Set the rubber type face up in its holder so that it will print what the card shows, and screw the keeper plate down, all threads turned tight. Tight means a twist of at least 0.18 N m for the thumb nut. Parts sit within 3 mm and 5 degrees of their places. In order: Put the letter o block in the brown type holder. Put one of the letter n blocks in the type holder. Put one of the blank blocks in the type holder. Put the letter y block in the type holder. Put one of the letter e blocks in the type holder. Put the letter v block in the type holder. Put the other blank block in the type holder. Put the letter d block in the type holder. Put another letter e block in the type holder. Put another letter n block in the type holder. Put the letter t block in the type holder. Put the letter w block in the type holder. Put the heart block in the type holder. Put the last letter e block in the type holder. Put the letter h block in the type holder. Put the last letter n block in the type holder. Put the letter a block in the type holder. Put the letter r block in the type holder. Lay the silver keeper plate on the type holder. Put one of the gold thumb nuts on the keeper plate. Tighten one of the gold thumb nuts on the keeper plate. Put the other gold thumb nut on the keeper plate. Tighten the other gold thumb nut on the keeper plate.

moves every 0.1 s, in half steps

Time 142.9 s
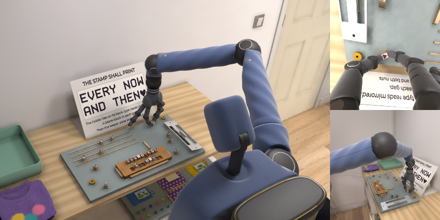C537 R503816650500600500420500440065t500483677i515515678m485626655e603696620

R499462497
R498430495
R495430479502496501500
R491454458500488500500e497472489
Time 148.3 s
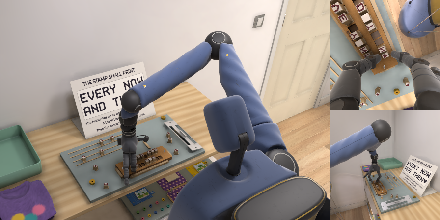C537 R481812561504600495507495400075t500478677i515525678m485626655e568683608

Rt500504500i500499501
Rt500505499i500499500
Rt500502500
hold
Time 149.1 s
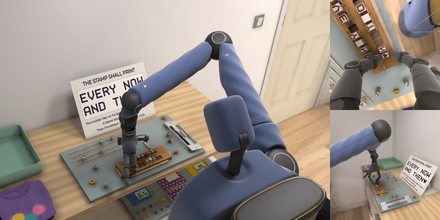C537 R481812561504600495507495400071t500482677i515525679m485626655e568683608

R497464496501502498500
R491466491501518498500
R485478482501536498500
R477490476501556498500e482512499
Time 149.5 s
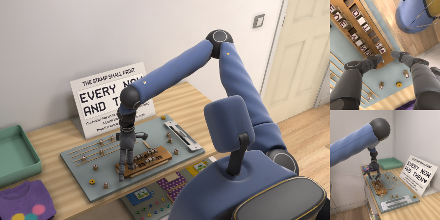C537 R480806560504600495494496400071t500482677i515525679m485626655e568681607

R470496472501570498500e473518499
R467498468503576499500e469524499
R467496468503576499500e469526499
R468498467503576499500e469526499
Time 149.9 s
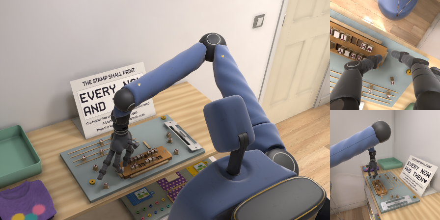C537 R472806553502600495438497422071t500482677i515525679m485626655e562684606

R468498467503578499500e468524496
R467498468504578497500e465520492
R467498468503578499500e464490478
R468498467503576499500e463486475
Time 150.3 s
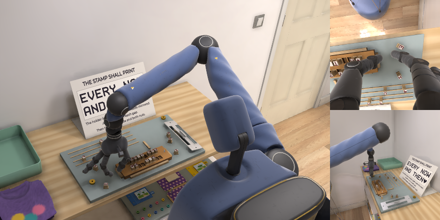C537 R465806547501600496405500468071t500482677i515525679m485626655e554686603

R468498467504576500500e464500482
R467500468504578500500e462518486
R468500471504576500500e461522488
R474508472503562499500e465524490
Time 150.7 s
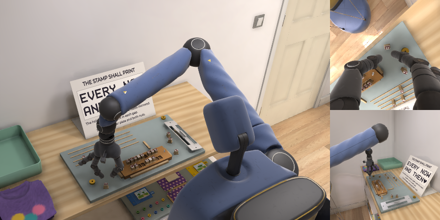C537 R458806541500600499403500523071t500482677i515525679m485626655e546687599

R480516478503546499500
R489520487503526499500
R496516495
R501510498
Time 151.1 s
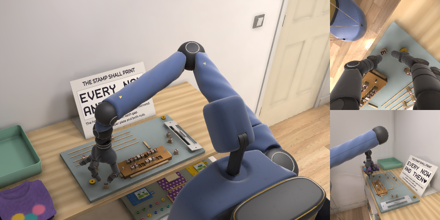C537 R456810539501600500408501539071t500482677i515525679m485626655e541691598

hold
R500498496
hold
hold
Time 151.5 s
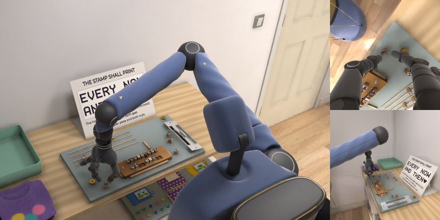C537 R456810539500600500408500538072t500481677i515525679m485626655e541691598

hold
Rt500498500
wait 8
R503506495
R508514493
R506520494
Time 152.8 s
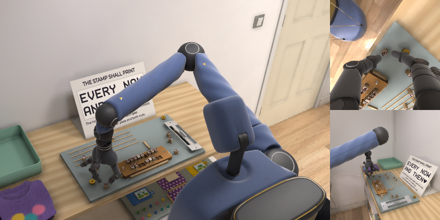C537 R457812538500600500408500538073t500480677i515525679m485626655e541692599

R502520496
R497516496
R497510496
R497504496
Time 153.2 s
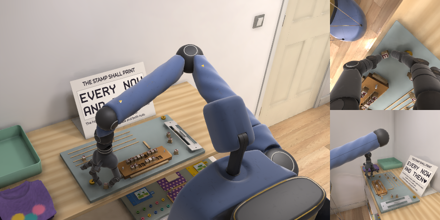C537 R457816538500600500408500538073t500480677i515525679m485626655e540695599

hold
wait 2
Rt500504500i500491500
hold
Ri500492500
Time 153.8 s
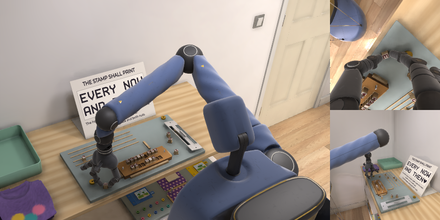C537 R457816538500600500408500538069t500482677i515521679m485626655e539695599

Ri500496499
Rt500502499i500494499
Rt500502498i500492497
Rt500503497i500490497
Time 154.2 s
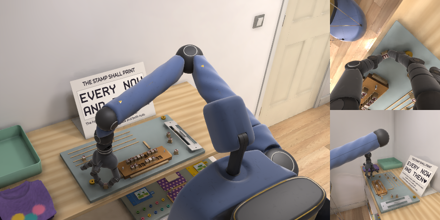C537 R457816538500600500408500538066t500483677i515516679m485626655e539695599

Rt500504497i500490496
Rt500506497i500490496
Rt500507498
hold
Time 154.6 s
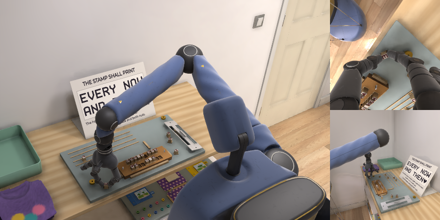C537 R457816538500600500408500538065t500483676i515514678m485626655e539695599

hold
R499464497
R502432501500496500500e521456495
R510432508500480500500e530450499
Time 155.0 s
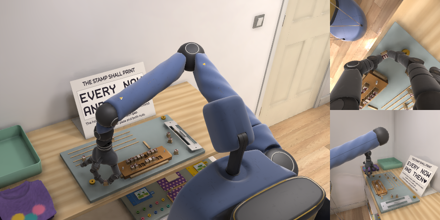C537 R457809538500600500407500537065t500483676i515514678m485626655e542691599

R521456516500462500500e536464506
R535480528500438500500e547474514
R545492538498418499500e554478518
R548498542498410499500e557480520
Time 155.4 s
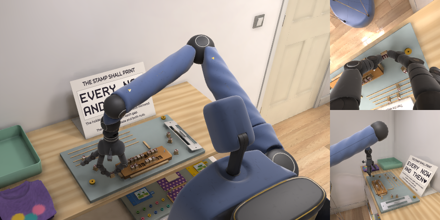C537 R463804543500600500400500504065t500483676i515514678m485626655e551683601

R548496542498410499500e557476517
R548498542498410499500e555480517
R549498540498410499500e556482515
R548498540498410499500e556484515
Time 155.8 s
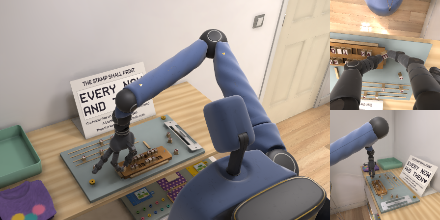C537 R473803552500600499419499441065t500483676i515514678m485626655e563678604

R549498540498410499500e557482513
R546498541499410502500e556482510
R547500539499414502500e554484509
R539498533498428499500
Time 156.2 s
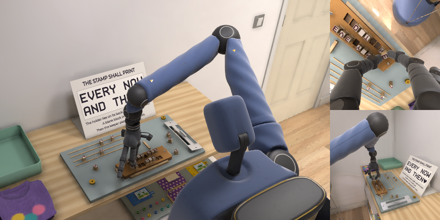C537 R485804563501600498481498402065t500483676i515514678m485626655e576674606

R529502525498444499500
R516522513500468500500
R504540502
R499532497
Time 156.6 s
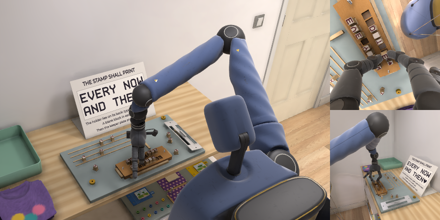C537 R489807566501600497508497400065t500483676i515514678m485626655e579676608

hold
hold
hold
hold
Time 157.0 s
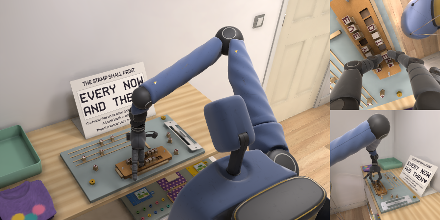C537 R489810566501600498507498400065t500483676i515514678m485626655e578677608

hold
hold
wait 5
R500502496
R500504496
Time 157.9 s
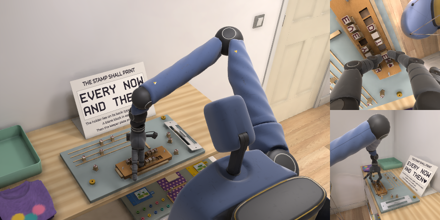C537 R489810566501600498507498400065t500483676i515514678m485626655e578677608

R500504496502500501500
R500504496
R502504496
R501504498e498502499
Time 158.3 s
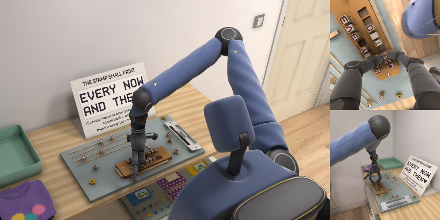C537 R490812566501600498507498400065t500483676i515514678m485626655e578678609

R498502499
R499500497
R499500497
hold
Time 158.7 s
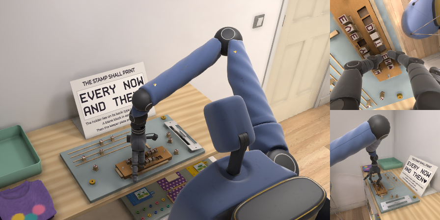C537 R489812566501600498507498400065t500483676i515514678m485626655e578678608

hold
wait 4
Rt500498501i500507499
Rt500497501
Rt500497501i500507499
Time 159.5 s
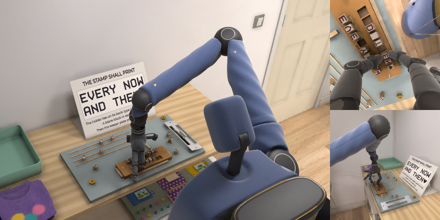C537 R489812566501600498507498400068t500482677i515518677m485626655e578678608

Ri500509500
Rt500501500i500505501
Rt500502499i500502501
Rt500503499
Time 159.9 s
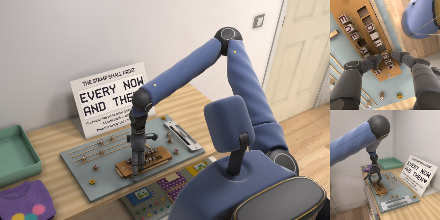C537 R489812566501600498507498400072t500481677i515525678m485626655e578678608

Rt500501500
hold
hold
R499478497
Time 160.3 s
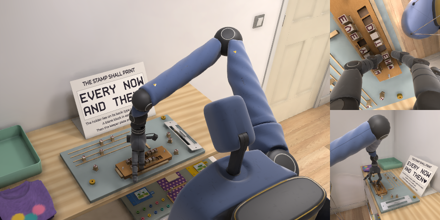C537 R489812566501600498507498400071t500482677i515525678m485626655e578678608

R497460496
R481464497500496500500
R460480494500488500500
R431492492500480500500e442492477
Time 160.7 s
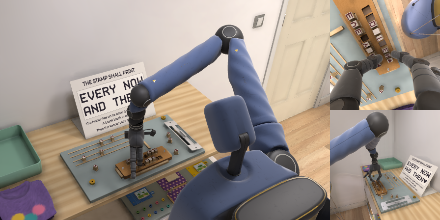C537 R486806566501600498511498401071t500482677i515525678m485626655e576675606

R412496490500474500500e424496472
R406496489502470501500e419502469
R406498489502470501500e422506468
R407498490501472503500e424504465
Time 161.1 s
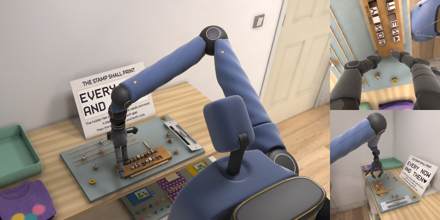C537 R469806564501600499529498404071t500482677i515525678m485626655e559674599

R405498491503472504500
R406496489503470504500
R408498488501472503500
R427508492501478503500
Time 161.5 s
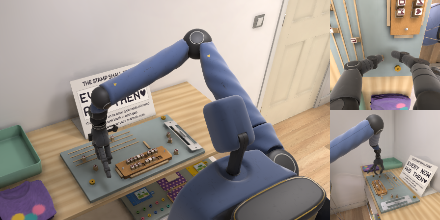C537 R446806563501600499551499414071t500482677i515525678m485626655e543674591

R451518494501486503500
R477520496
R495516497502498501500
R501508498
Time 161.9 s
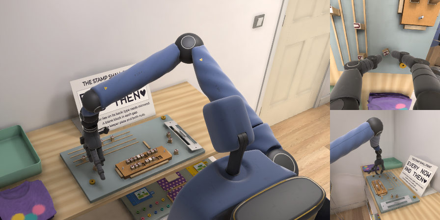C537 R440810562500600499556499417071t500482677i515525678m485626655e537678588

hold
hold
Rt500498500
hold
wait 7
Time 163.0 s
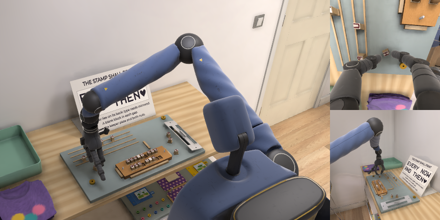C537 R440810562500600500556500417073t500480677i515525678m485626655e537678589

R500506496502496501500
R499514493502494501500e492506498
R499520493500496500500e491512500
R499520497e492516502
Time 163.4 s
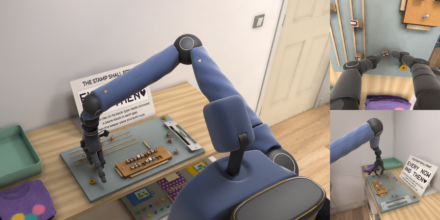C537 R440814562500600500559500419073t500480677i515525678m485626655e536679588

R501516498
R502510496
hold
hold
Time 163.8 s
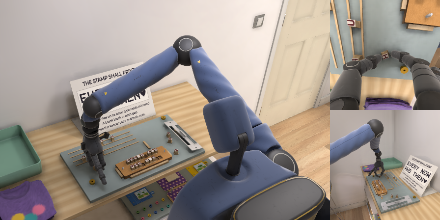C537 R440816562500600500559500419073t500480677i515525678m485626655e535680589

hold
Rt500504500i500492501
hold
Ri500491500
hold
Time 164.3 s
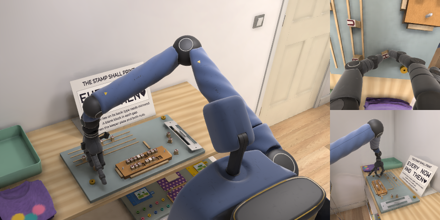C537 R440816562500600500559500419066t500483677i515517679m485626655e535680589

Ri500494498
Rt500502499i500492498
Rt500502498i500491497
Rt500503498i500490496
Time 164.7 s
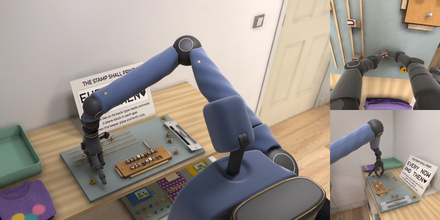C537 R440816562500600500559500419066t500482677i515515678m485626655e535680589

Rt500505497
Rt500507498i500491496
hold
hold
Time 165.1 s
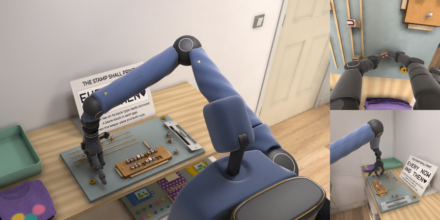C537 R440816562500600500559500419065t500483677i515514678m485626655e535680589

R501464498
R504432497
R516430500500504500500
R534454500500510500500
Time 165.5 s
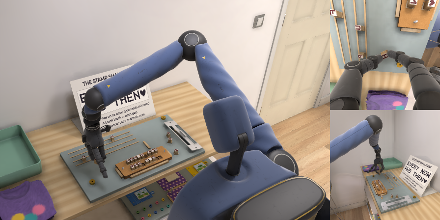C537 R443805562500600500557500418065t500483677i515515678m485626655e540674588

R561478509498520499500e552486526
R586492513499526497500
R600498514499530497500
R603500511499530497500
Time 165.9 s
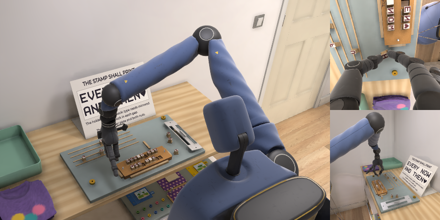C537 R461803565500600500540500408065t500483677i515515678m485626655e554672596

R602500510499530497500e583504544
R599498511499530497500e584502537
R599498511497530496500e587504537
R597500510497530496500e585506533
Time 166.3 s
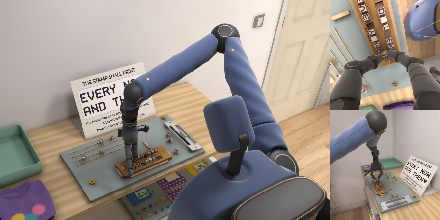C537 R482804567500600498518498402065t500483677i515515678m485626655e573672604

R581500510499526497500e571506525
R560502508499518497500e552508517
R530508503
R508514498499502497500
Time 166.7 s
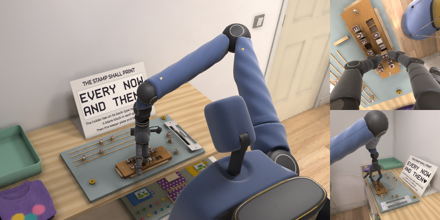C537 R493805569501600498508498400065t500483677i515515678m485626655e585673608

R499510497
hold
hold
hold
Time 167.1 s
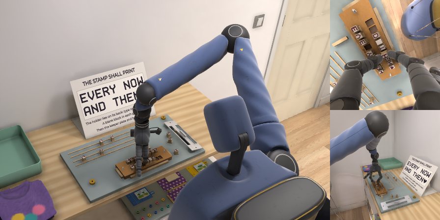C537 R493806569501600498507497400065t500483677i515515678m485626655e584674608

hold
hold
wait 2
R497504496505500503500
R497512496508502507500
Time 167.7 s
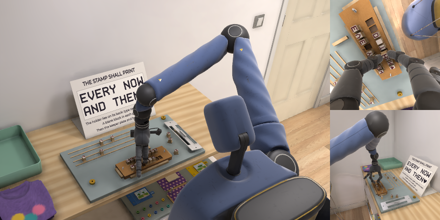C537 R493807569500600500507500400065t500483677i515515678m485626655e584674608

R498516495
R500514496502500501500
R499512497
R499508497
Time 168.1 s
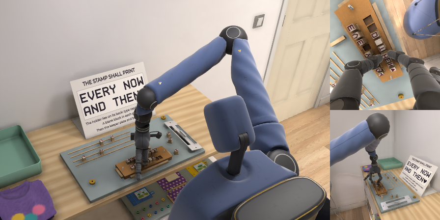C537 R493810569499600501507501400065t500483677i515515678m485626655e583676609

R499504497
R499502497
R499502497
R499502497
